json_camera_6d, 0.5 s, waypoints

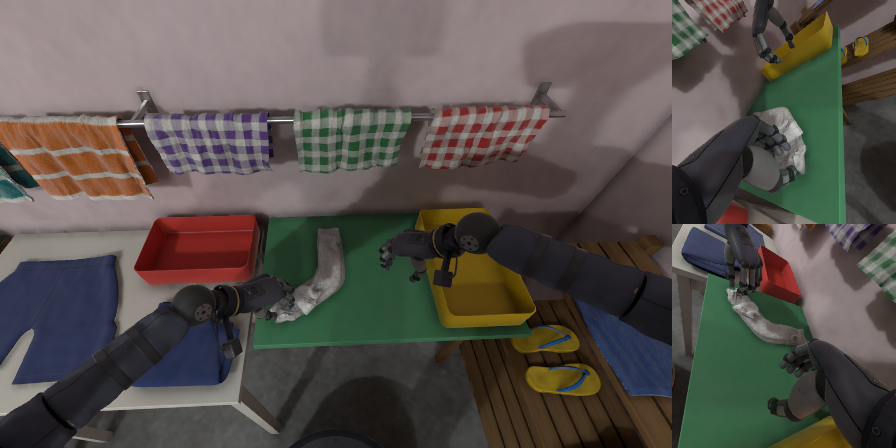R 148 109 707, 0 65 76, -84 -41 35, 47, tips 15 16 125, 21 78 125, 4 78 125, -12 78 122, -28 81 109. L -132 202 722, 15 54 82, -80 56 -22, 23, tips 15 -28 124, 21 -66 126, 4 -66 126, -12 -67 121, -27 -69 109. Base. Head 0 50. Camera 1534, 0 -64 -77
{"right": {"position": [0.148, 0.109, 0.707], "rotation": [-0.536, 0.643, -0.547, -0.844, -0.410, 0.345], "gripper": 0.047, "thumb": [0.015, 0.016, 0.125], "index": [0.021, 0.078, 0.125], "middle": [0.004, 0.078, 0.125], "ring": [-0.012, 0.078, 0.122], "little": [-0.028, 0.081, 0.109]}, "left": {"position": [-0.132, 0.202, 0.722], "rotation": [0.584, 0.623, -0.520, -0.797, 0.561, -0.223], "gripper": 0.023, "thumb": [0.015, -0.028, 0.124], "index": [0.021, -0.066, 0.126], "middle": [0.004, -0.066, 0.126], "ring": [-0.012, -0.067, 0.121], "little": [-0.027, -0.069, 0.109]}, "base": [0.000, 0.000, 0.000], "head": [0.000, 0.874]}

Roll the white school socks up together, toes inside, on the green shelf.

{"right": {"position": [0.149, 0.109, 0.707], "rotation": [-0.536, 0.643, -0.547, -0.844, -0.410, 0.345], "gripper": 0.047, "thumb": [0.015, 0.016, 0.125], "index": [0.021, 0.078, 0.125], "middle": [0.004, 0.079, 0.125], "ring": [-0.012, 0.079, 0.122], "little": [-0.028, 0.080, 0.109]}, "left": {"position": [-0.133, 0.210, 0.731], "rotation": [0.589, 0.618, -0.520, -0.792, 0.569, -0.221], "gripper": 0.024, "thumb": [0.015, -0.028, 0.125], "index": [0.021, -0.066, 0.125], "middle": [0.004, -0.066, 0.125], "ring": [-0.012, -0.067, 0.122], "little": [-0.027, -0.069, 0.109]}, "base": [0.000, 0.000, 0.000], "head": [0.002, 0.874]}
